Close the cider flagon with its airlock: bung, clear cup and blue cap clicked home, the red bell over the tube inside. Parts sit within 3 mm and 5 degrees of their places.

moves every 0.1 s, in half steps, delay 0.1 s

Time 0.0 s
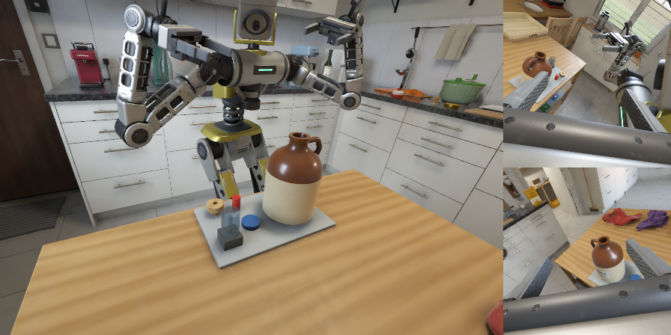C527 R483503400592527471468508406110e416559415 L556487461431527433427476564110e613541507

hold
B500500494
B500500481
B500500468
R498500500 B500500467
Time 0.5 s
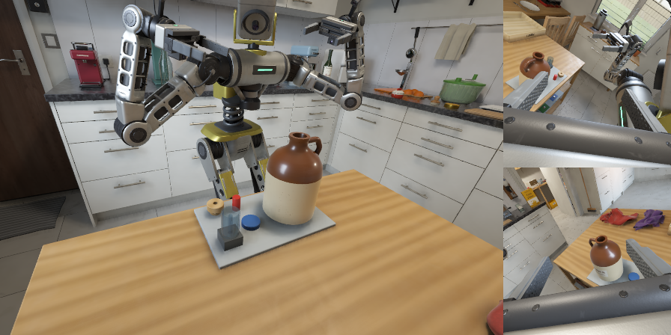C527 R479503401591527467464508407110e414559417 L554487459429527435430476567110e613541504

B500500479
hold
R502500500
hold
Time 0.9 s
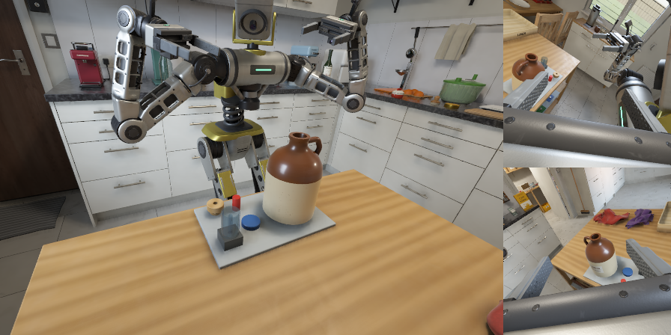C527 R474503402589527463459508409110e408559423 L552487456426527439433476571110e613541496

hold
R497518488502502504460
R493538472504504508460
R488564456506504512460
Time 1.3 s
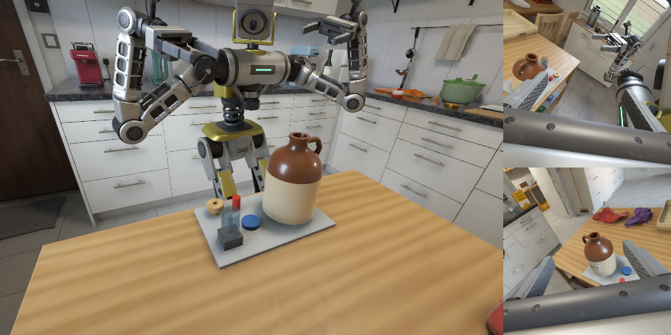C527 R474506400588529462459508409086e409559423 L552487456426527439433476570110e613541496

R486584445509506518487
R485596439511506522500
R487600438511506526500
R491604440513506529500
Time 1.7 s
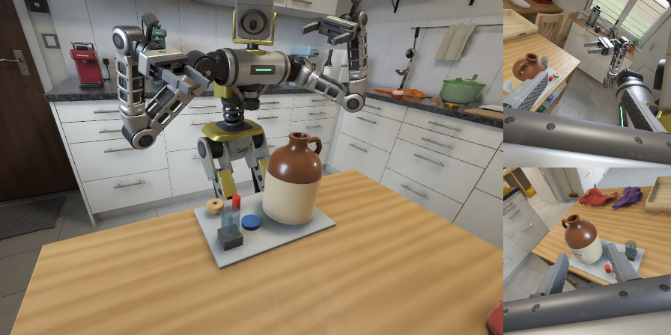C527 R471524388582543462454508411058e412567431 L552487456426527439433476570110e614541496

R498604444513506531500
R502600452515504533500
R506596458516502535500
R511590466516500537500
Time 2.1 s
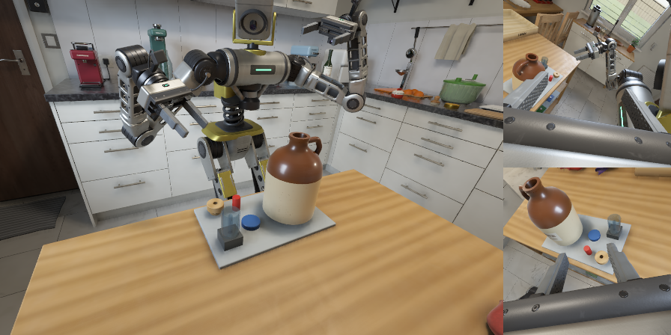C527 R471546377568564466450507414058e410567435 L552487456426527439433476570110e614541496

R515582473516500537500
R519574479516498535500
R521568485516498535500
R524562489516496535500
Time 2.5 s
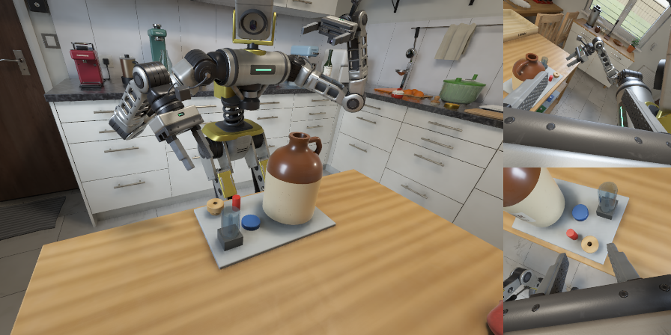C527 R475563372549584475450504413058e405558429 L552487456426527439433476570110e614541496

R524558493515496533500
R522550495513496529500
R516540497509496524500
R508524498505498514500e505460470
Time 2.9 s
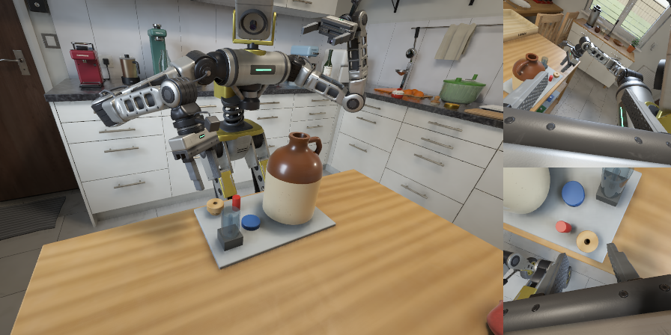C527 R479575370528595486452501412058e404544415 L552487456426527439433476570110e614541496

R504514500502500506500e505478484
R502506500502500502500
hold
hold
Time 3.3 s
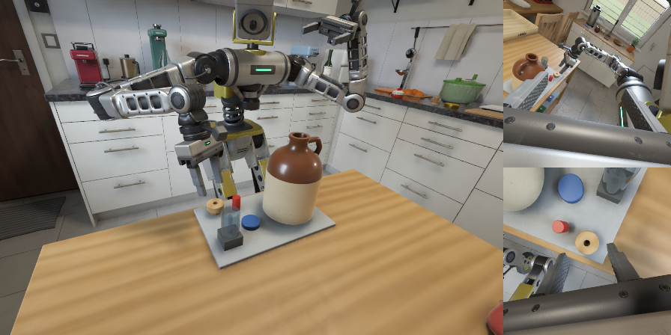C527 R480578370523597488452500412058e405538411 L552487456426527439433476570110e614541496

hold
R504514500
R510532498
R512548493
R514554493
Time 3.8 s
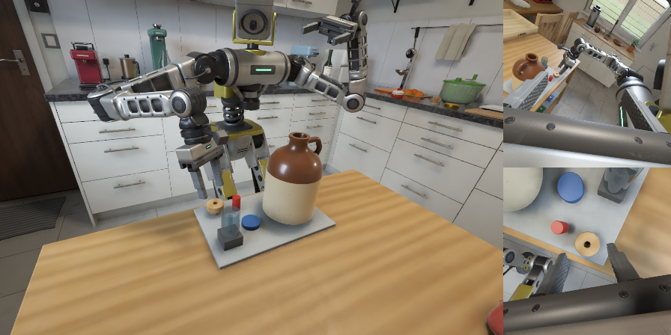C527 R481581370523597488452500412058e405539411 L552487456426527439433476570110e614541496

R510544494
R508528496
R504512498
hold
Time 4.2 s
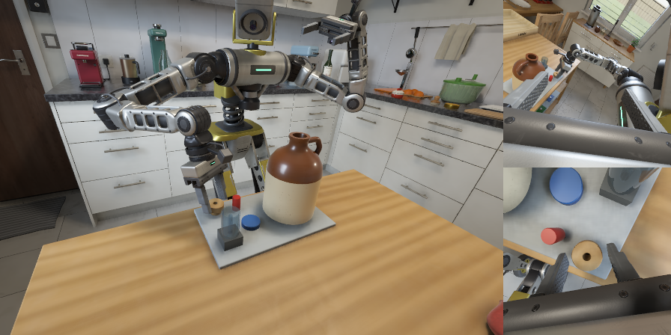C527 R483590369523597488452500412058e408544411 L552487456426527439433476570110e614541496

hold
R500500500500500500460
R500500500500500500460
R500500500500500500460
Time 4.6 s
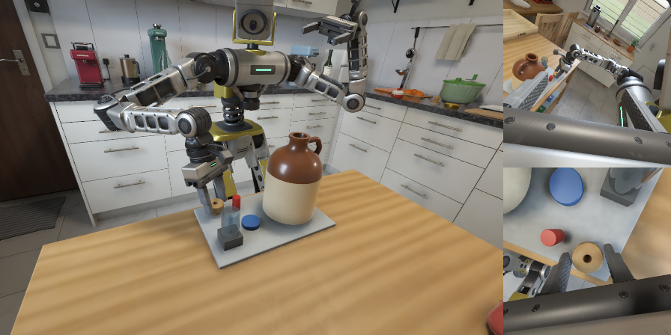C527 R483591369523597488452500412040e408544411 L552487456426527439433476570110e614541496

R500500500500500500490
R500498500500500500490
R500482500500500500490
R500460500
R506432502
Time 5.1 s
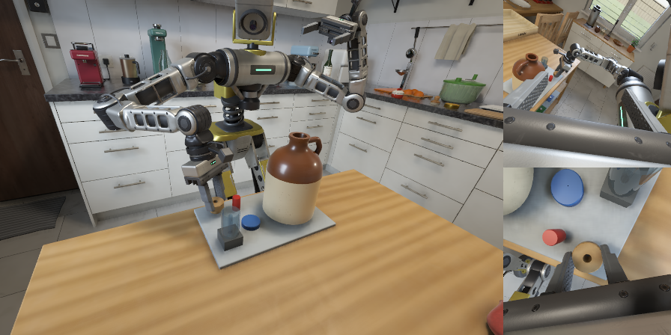C527 R483588369523596488453500412039e408544410 L552487456426527439433476570110e614541496

R512412501500502500500
R516400503
R518398505500504500500
R524398507
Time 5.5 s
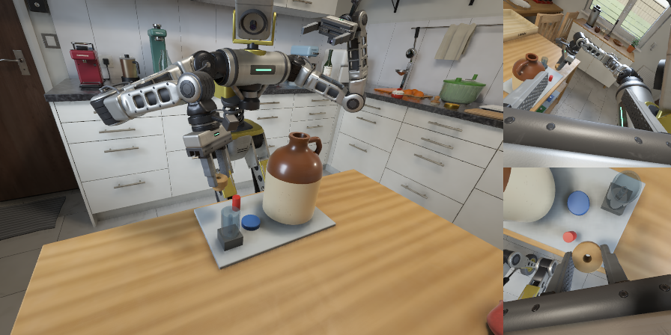C527 R486569369523596487451500413039e410539406 L552487456426527439433476570110e613541496

R532402509500504500500e550476452
R544408508e556464448
R554414510500504500500e566462447
R569426515e576462449
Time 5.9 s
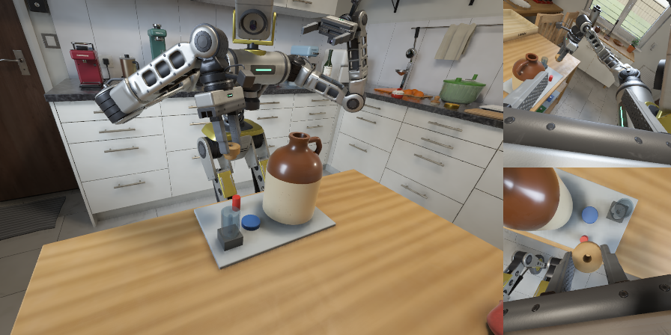C527 R494549371522597487449500414039e420535396 L552487456426527439433476570110e614541496

R581436519500504498500e578456455
R591450520500504498500e582452461
R595462520500504498500e579446469
R583476519e563452479
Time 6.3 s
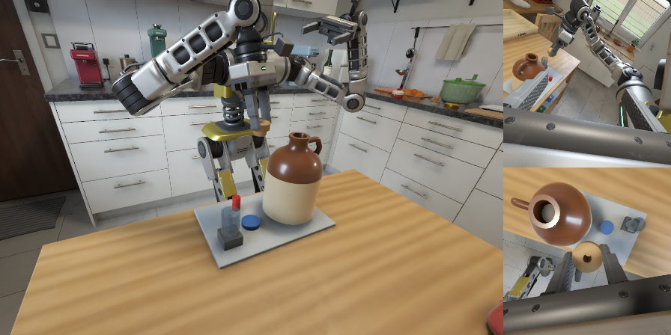C527 R511537375522597487447500415039e437525386 L552487456426527439433476570110e613541497

R565486515500502498500e546458488
R540494508e526468493
R522496503e512480497
R508498502
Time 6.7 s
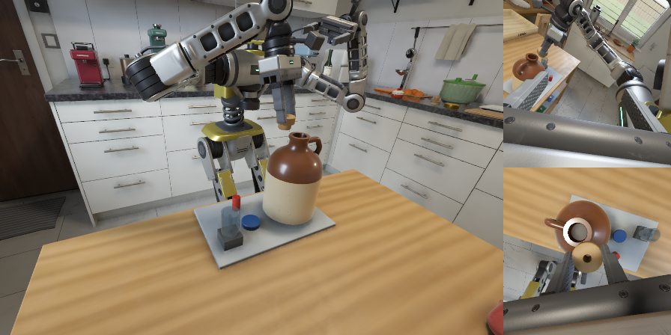C527 R523534378522597486445500416039e448516383 L552487456426527439433476570110e614541496

hold
hold
hold
R508500498
R516500495e510488500
